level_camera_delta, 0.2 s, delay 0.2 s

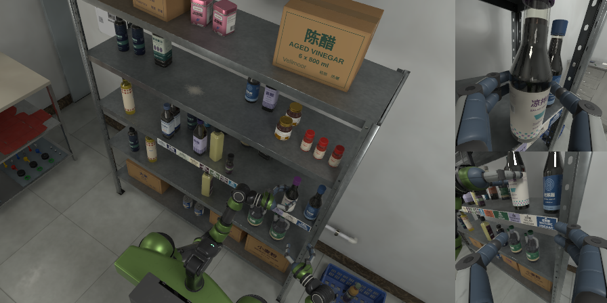R 438 1466 760, 3 9 100, 100 0 -3, 75, tips 0 -47 146, 12 45 147, -12 45 146. L 404 1366 968, 96 0 29, 29 1 -96, 55, tips 0 35 145, 12 -37 146, -12 -37 146. Base. Camera 2442, 6 74 67, 100 -8 0

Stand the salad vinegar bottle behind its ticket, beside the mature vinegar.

R499500500500500500501i500500500m500500500 L542506513500500500485t500462486i500535490m500534490 B500500500
